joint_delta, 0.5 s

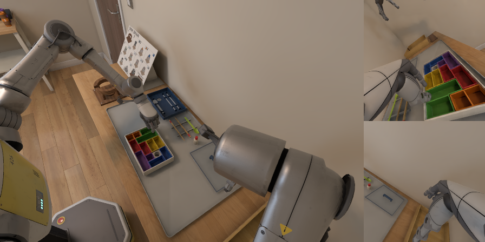R joints 78 71 -29 84 -106 99 -155, 642 -340 389, 0 0 -100, 100 0 0, 104, tips 9 -10 133, 25 112 135, 7 113 135, -11 113 131. L joints 103 64 -129 107 4 22 78, 586 127 84, 3 -15 -99, -18 97 -16, 9, tips 16 -32 134, 17 -68 136, 7 -47 79, -11 -43 71. Torso joints 619. Base. Camera 386 -401 802, 39 52 -76, 84 -54 6

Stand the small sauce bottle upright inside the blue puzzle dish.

L567346491522699090764505t499503500i499496500m500500501r500500500 B500500500
